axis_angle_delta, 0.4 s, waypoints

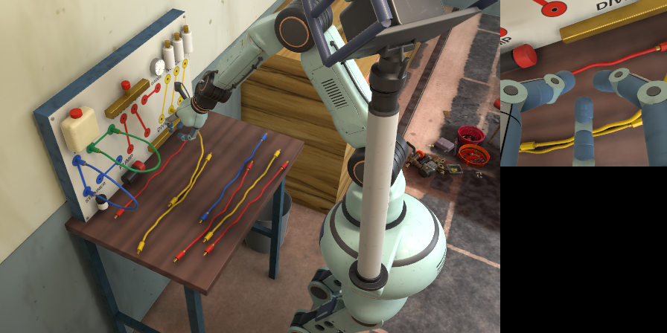R 588 -21 980, 58 1 -82, -60 -67 -44, 20, tips 0 -18 146, 16 9 147, -15 9 146. Base. Camera -132 911 1948, 32 -64 -70, -89 -45 1

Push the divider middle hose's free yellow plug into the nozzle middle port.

position: -3.9 5.4 -1.8; rotation: 0.48 0.26 0.83 27.6; gripper: 2.0; thumb: 0.0 0.0 0.0; index: 0.0 0.0 0.0; middle: 0.0 0.0 0.0
base: 0.0 0.0 0.0
